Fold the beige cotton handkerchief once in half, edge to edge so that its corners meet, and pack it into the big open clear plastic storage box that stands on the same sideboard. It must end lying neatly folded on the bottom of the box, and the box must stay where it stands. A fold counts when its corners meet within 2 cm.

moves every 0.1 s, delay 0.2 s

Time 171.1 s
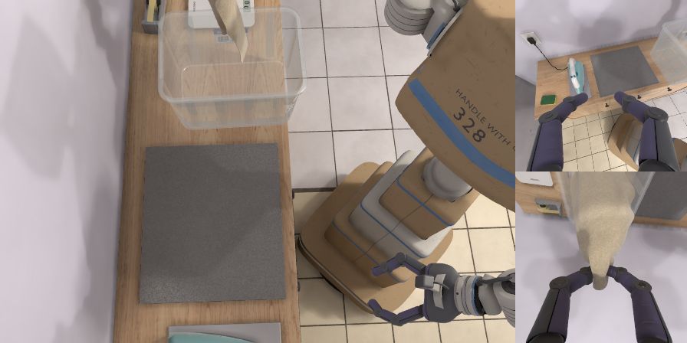C572 R479703424444582493509497400000t500492645i500509644e564653455 L551708262430571513518500598040t500528646i500472647e644657221

R520522495502503491500
R514514496501502494500
R509506498t500526484i500466478
Rt500521488i500473484
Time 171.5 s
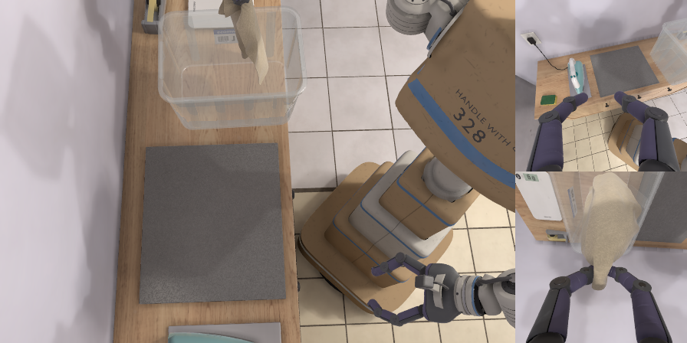C572 R488713422454589498505500400000t500492645i500509644e563651454 L551708262430571513518500598040t500528646i500472647e644657221

R502498500t500515493i500480491
Rt500512494i500484493
Rt500513494
hold
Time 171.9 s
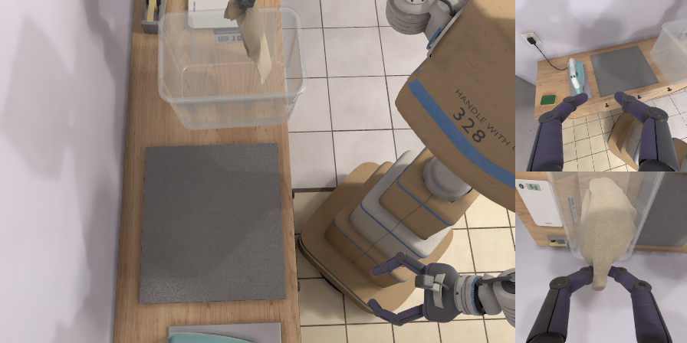C572 R489715422456590498505500400000t500492645i500509644e563651454 L551708262430571513518500598040t500528646i500472647e644657221

hold
R501498499
hold
R502498500
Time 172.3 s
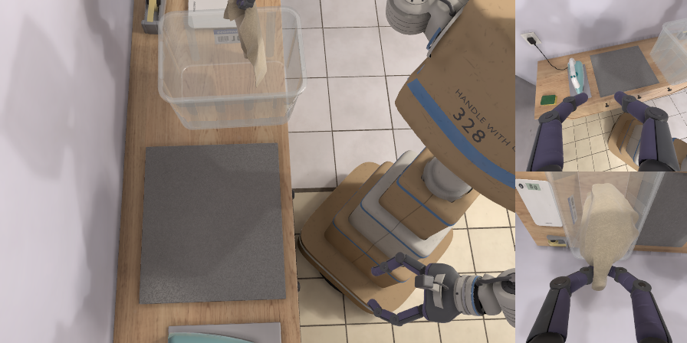C572 R489715422456590498505500400000t500492645i500509644e563651454 L551708262430571513518500598040t500528646i500472647e644657221

hold
hold
hold
R502500500 L502501500
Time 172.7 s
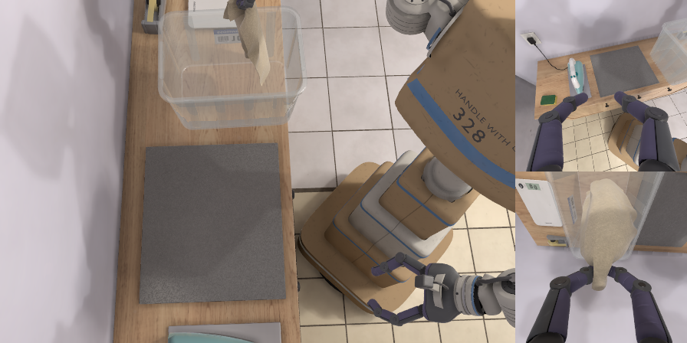C572 R489715422456590498505500400000t500492645i500509644e563651454 L551708262430571513518500598040t500528646i500472647e644657221

R502506500e500498497 L502506500e498513500
R501513500e501501496 L502514500e497524500
R502520500e501508496 L502521500e497529500
R502523500500500500500e501512497 L501523500e497530500
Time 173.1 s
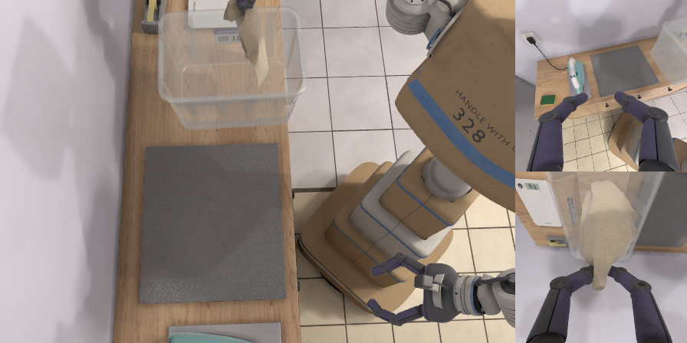C572 R489717422456590498505500400000t500492645i500509644e563651453 L551711262431571513518500598040t500528646i500472647e644662221

R502522500e500514497 L501522500e498529500
R502520500e500515498 L502520500e498526500
R502518500e500515498 L503519500e498524500
R502517500e500514498 L502518500e498523500
